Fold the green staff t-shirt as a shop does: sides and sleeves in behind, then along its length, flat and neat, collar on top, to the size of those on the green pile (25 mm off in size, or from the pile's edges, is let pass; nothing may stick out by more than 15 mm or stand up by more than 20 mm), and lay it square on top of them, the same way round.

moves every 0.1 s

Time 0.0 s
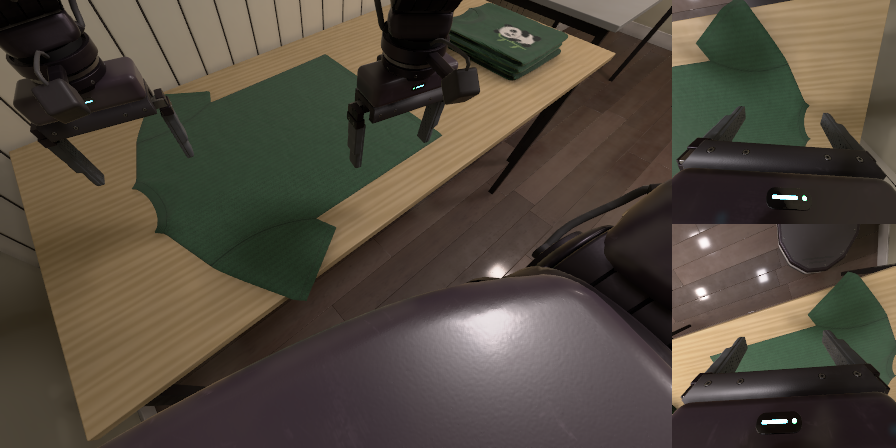C559 R521577330500600500410500457110e588495294 L432575320500600500410500456110e408497248 E474558

R500499499 L500499499
E490492
E466472
L499500498 E438449
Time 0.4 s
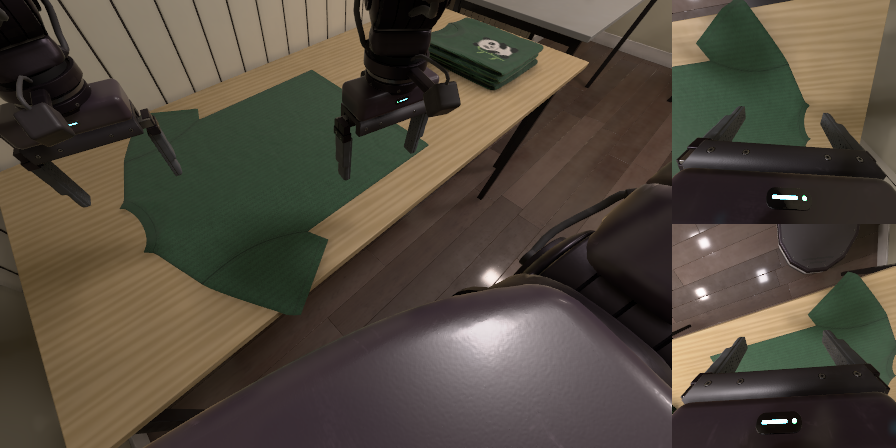C555 R513578330500600500413500450110e583496300 L426576313500600500414500449110e407498240 E470555

E421434
E426438
E451458
hold
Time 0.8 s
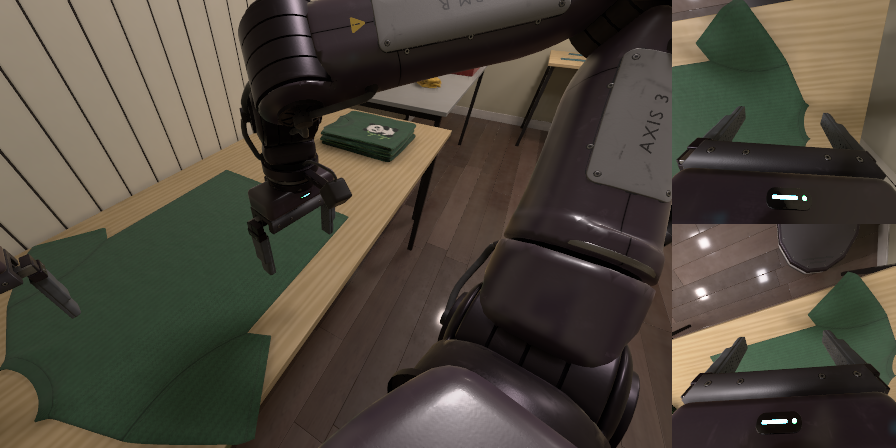C541 R485583327500600500431500427110e560501318 L406581286500600500432500427110e408503210 E453541

hold
hold
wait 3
R500499498 L501499499
R500495498e497495501 L501494499e500496502
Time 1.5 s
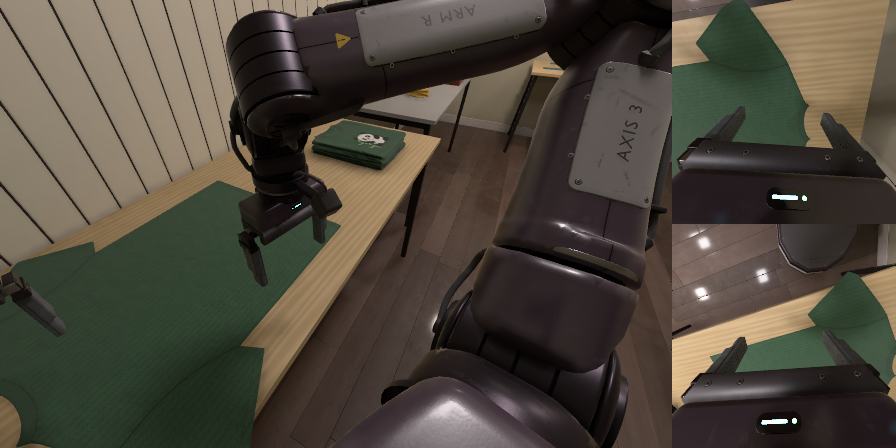C540 R483584326500600500432500426110e558501318 L405582284500600500433500426110e409503208 E452540

R501487498e498486501 L500486498e500488502
R501479499e498479500 L500479498e500481501
R500474498e498477499 L501475498e501478502
R500473498e497477499 L501474499e502478502
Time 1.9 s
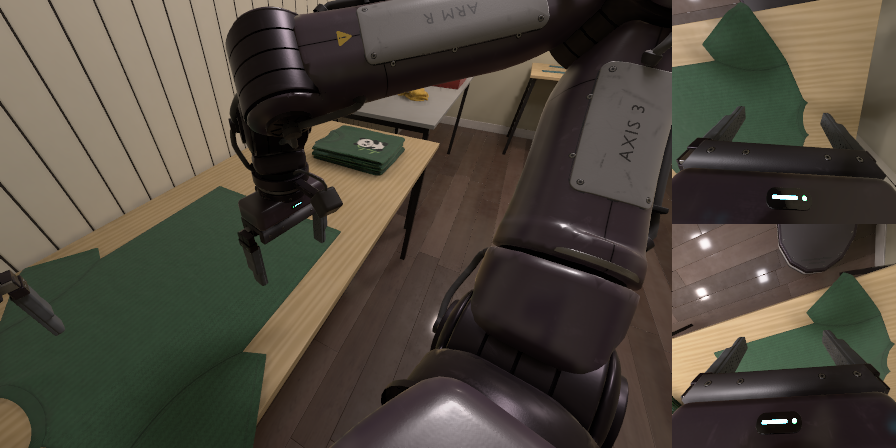C540 R483583326500600500432500426110e559501318 L405581284500600500433500426110e409503208 E452540

R500477499e497478500 L500478499e501480502
R500480499e497479501 L500481498e500481502
R500485499e497481503 L500485498e498483502
R501493499e497488503 Le498490502
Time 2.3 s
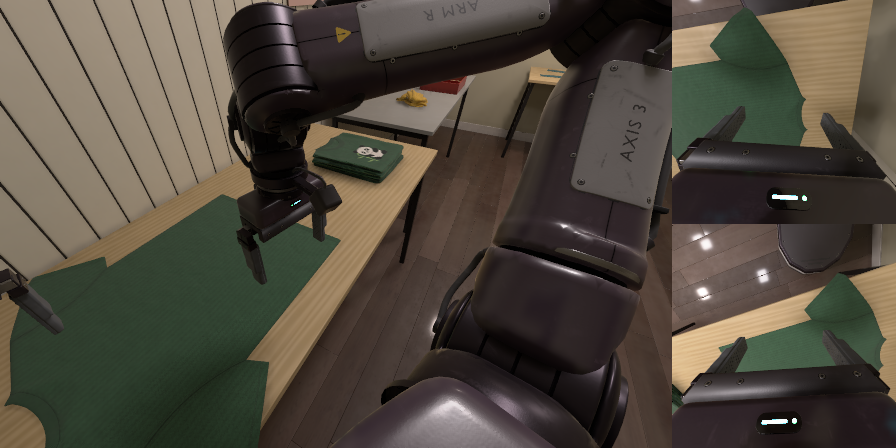C540 R483583326500600500433500426110e558501318 L405581284500600500433500426110e409503208 E452540

Re497496502 L500498499
hold
hold
R500498498 L501499498
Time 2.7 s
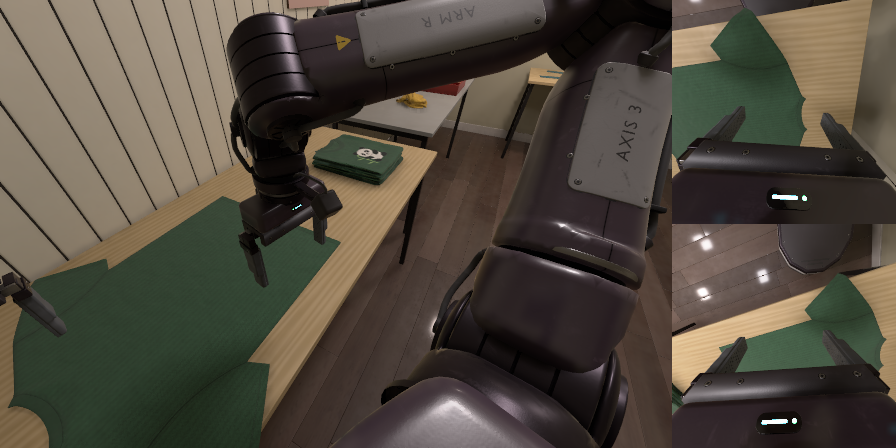C540 R483584326500600500433500426110e558501318 L405582284500600500433500426110e409503208 E452540

hold
B501496501
B503489504
B506480507
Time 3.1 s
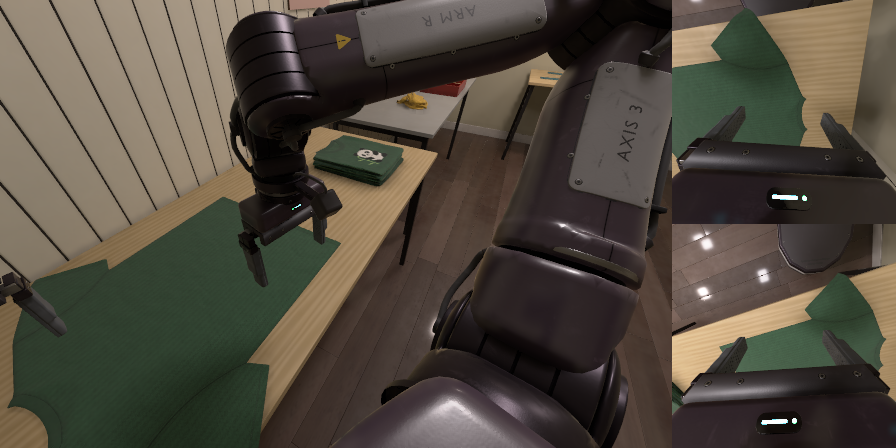C540 R483584326500600500433500426110e559501320 L405582284500600500433500426110e409503210 E452540

B509472509
B512465511
B514458513
B516453515
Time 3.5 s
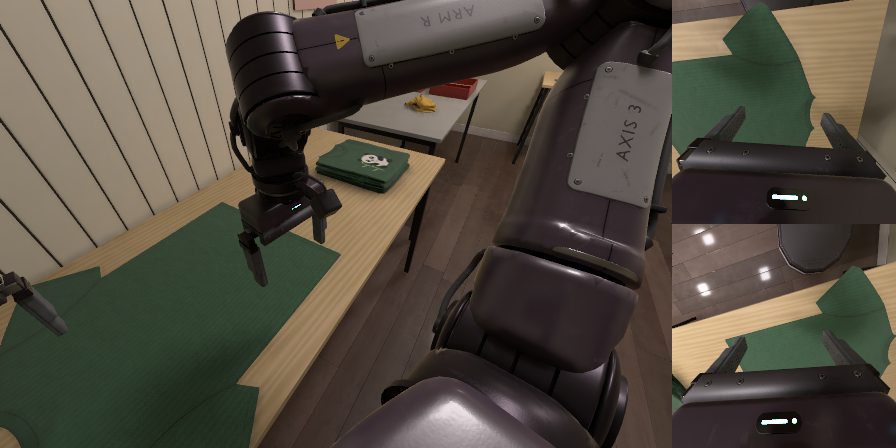C540 R483584327500600500432500426110e558501319 L405582284500600500433500426110e409503209 E452540

B517448517
B518445518
B519442519
B520441520
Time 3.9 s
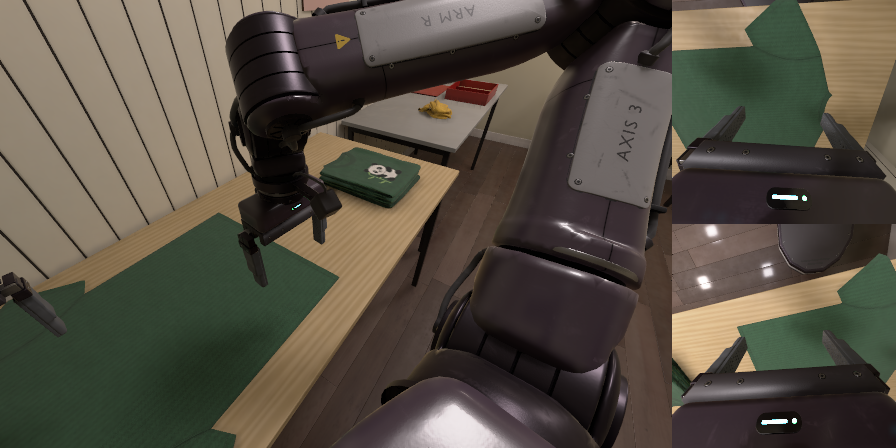C540 R483584326500600500433500426110e558501319 L405582284500600500433500426110e409503209 E452540

B520440520
B519442519
B519444518
B518447517
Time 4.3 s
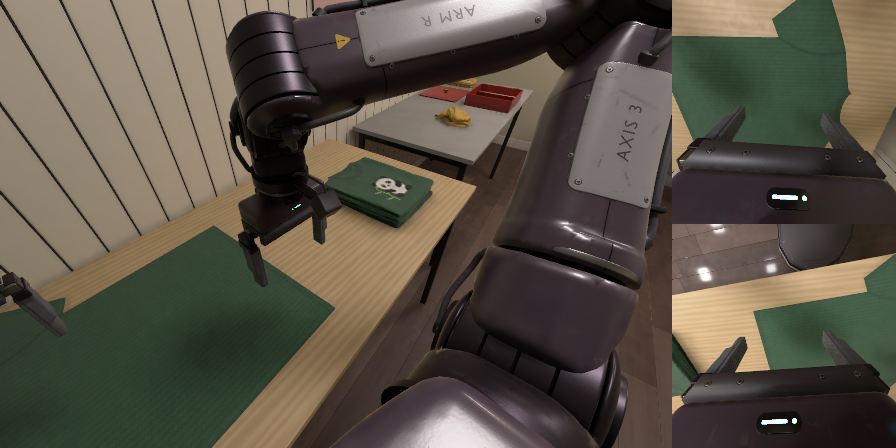C540 R483584326500600500432500426110e558501318 L405582284500600500433500426110e409503208 E452540

B516451516
B514456515
B512463512
B509471509
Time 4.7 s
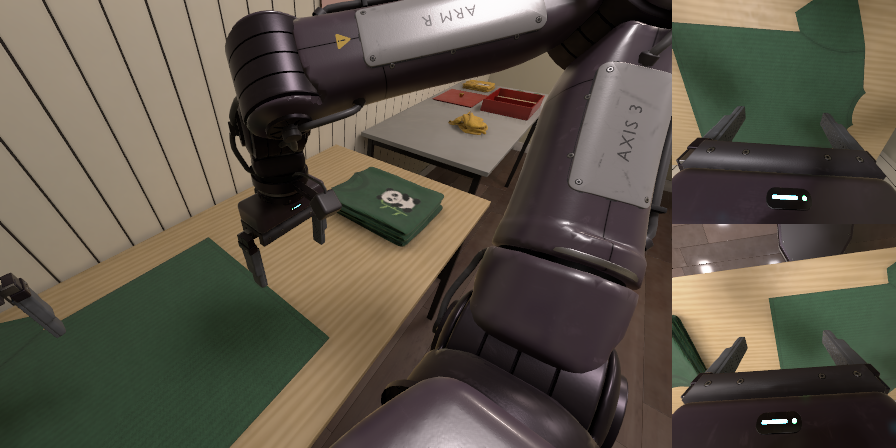C540 R483584326500600499433500426110e558501317 L404582283500600500433500426110e408503207 E452540

B507478507
B505486505
B502494502
hold
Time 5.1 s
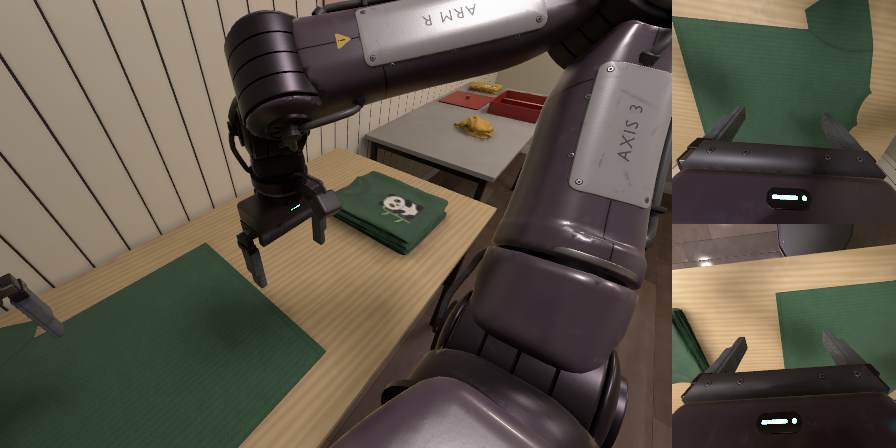C540 R483584325500600500433500426110e558501317 L404582283500600500433500426110e408503207 E452540

hold
hold
hold
hold
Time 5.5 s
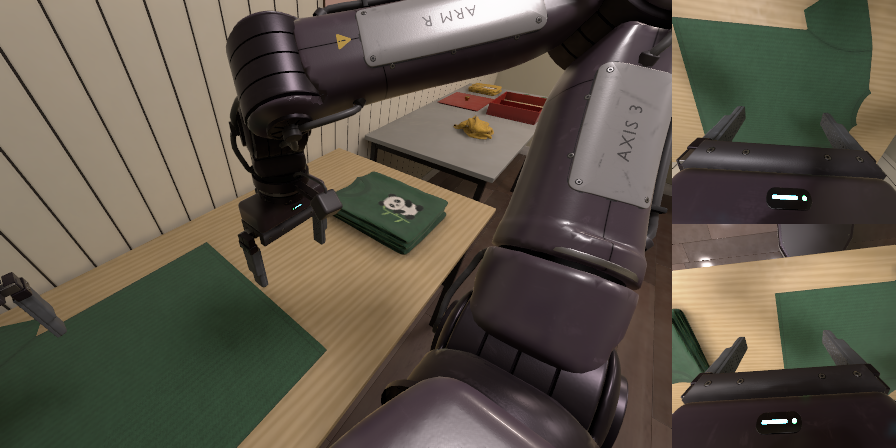C540 R483584326500600500432500426110e559501319 L405582284500600500433500426110e409503209 E452540

hold
hold
hold
E501501
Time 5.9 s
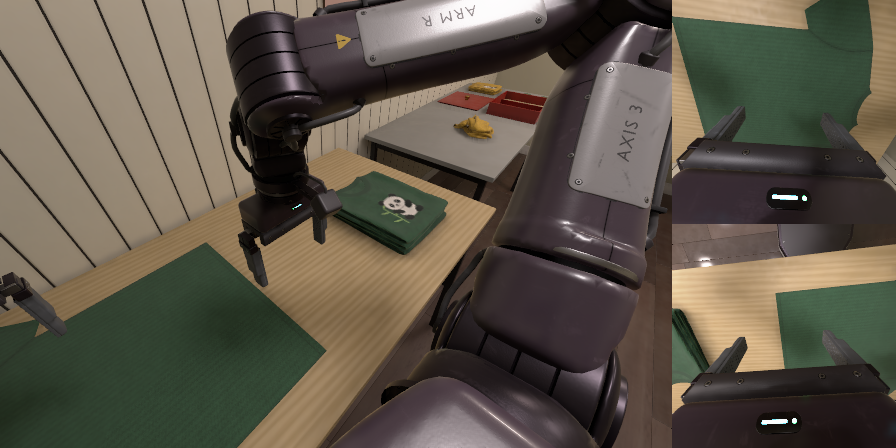C540 R483584326500600500432500426110e558501318 L405582284500600500433500426110e409503208 E452540

E515506
E543516
E577529
E606540
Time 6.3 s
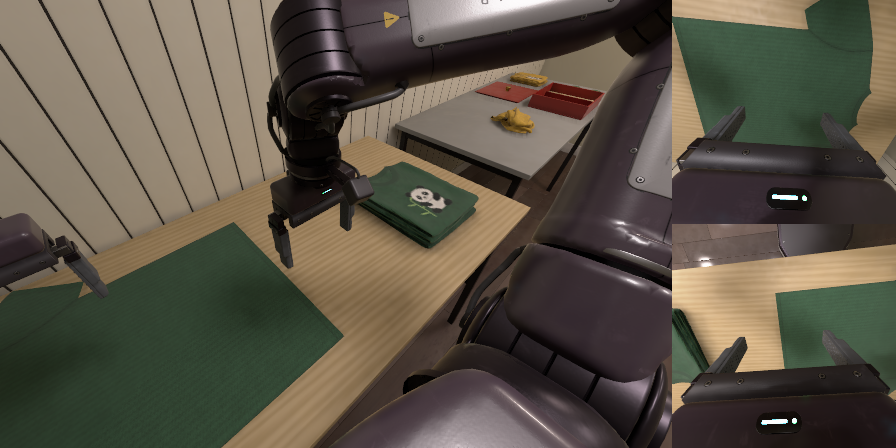C543 R498583328500600500422500437110e571500309 L414581298500600500422500437110e407502223 E461543

E623547
E625547
E610541
E580530
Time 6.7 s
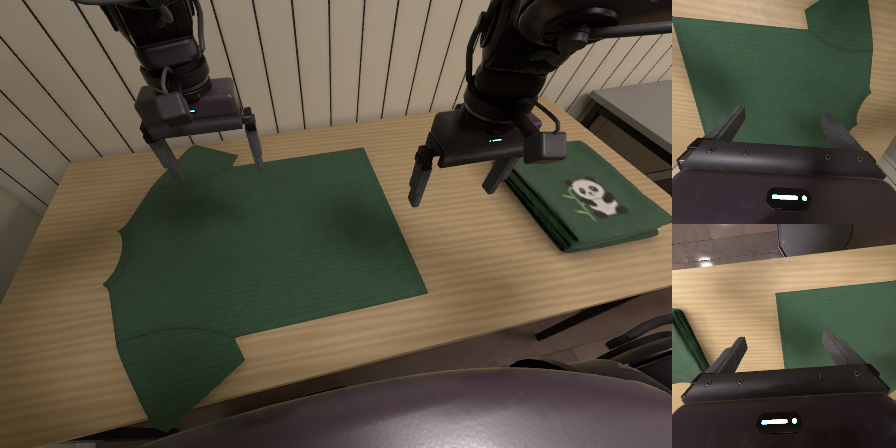C555 R548579318500600500401500485110e602496265 L461577334500600500401500484110e417498273 E491555

hold
hold
hold
hold
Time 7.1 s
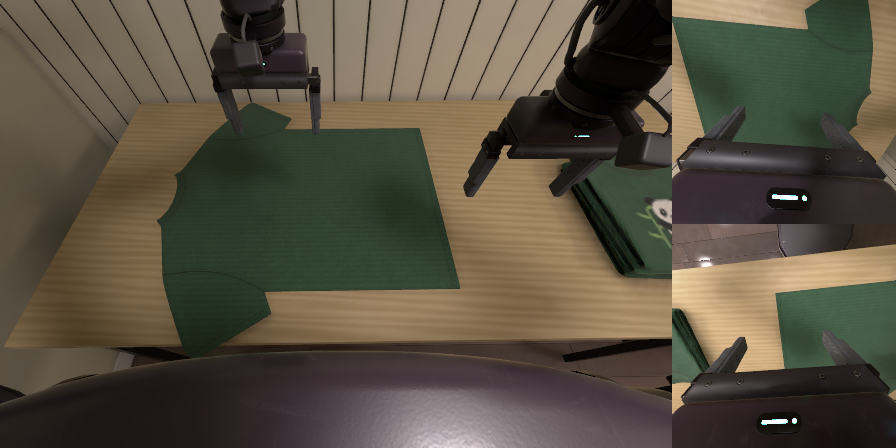C558 R561577310500600500400500500110e606495249 L477575340500600500400500500110e424497286 E500558

hold
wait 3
R501499499
R503499499
R506498500501501501500
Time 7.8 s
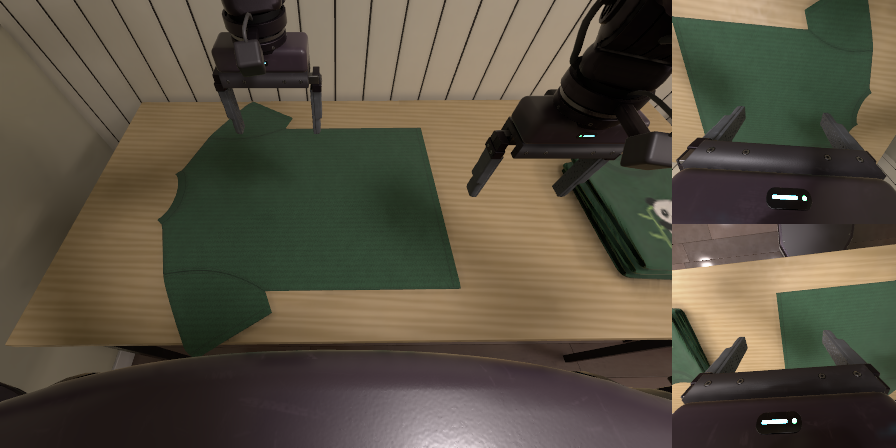C558 R563577311500600500400500501110e607495249 L478575340500600500400500500110e424497286 E500558

R509498500502501501500e504502493
R513498500503502501500e504502490
R515498500503502501500e506504489
R517498499503501502500e507506488
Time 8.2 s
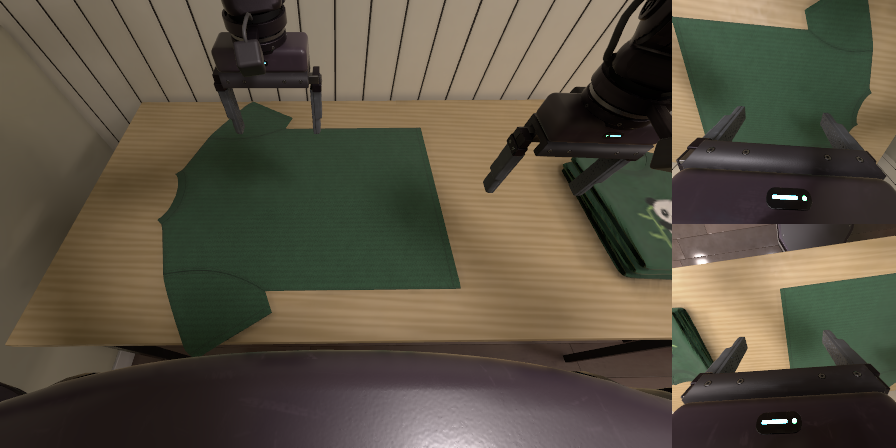C558 R569577311497600504400497503110e609497244 L478575340500600500400500500110e424497286 E500558

R519499498503501502500e509507486
R520500498503502502500e510509485
R520502497504501503500e510511484
R520503496504500503500e511514483
